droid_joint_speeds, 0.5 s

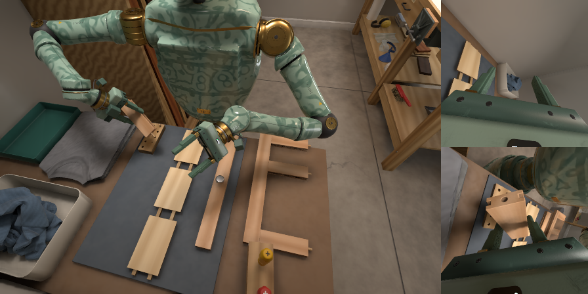R joints 102 75 -106 130 143 -85 31, 289 -223 971, -35 46 -82, -52 62 58, 50. L joints 43 44 -60 135 2 -54 -44, 489 58 1048, 83 -55 -9, -22 -47 85, 78. Torso joints 315. Base. Camera 788 249 1569, -57 -17 -80, -24 97 -3

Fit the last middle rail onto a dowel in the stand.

[-0.34, -0.08, 0.25, -0.17, -0.26, 0.22, -1.86, 0.64, 0.11, -0.20, 0.01, -0.28, -1.52, 1.46, -0.62, 0.29, -0.002, 0.000, 0.000, 0.000]
